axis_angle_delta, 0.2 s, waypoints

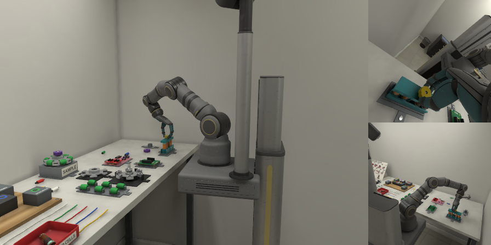R 360 -292 96, 0 0 -100, -94 34 -1, 19, tips 13 21 105, 20 54 106, 4 52 105. Base. Camera -117 1267 436, 24 -96 -16, -97 -24 0

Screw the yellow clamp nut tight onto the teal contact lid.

position: 0.1 0.0 0.0; rotation: 0.11 0.17 -0.98 2.6; gripper: 0.4; thumb: 0.3 1.9 -0.6; index: -0.2 -1.2 -0.3; middle: 0.0 -0.8 -0.3
base: 0.0 0.0 0.0
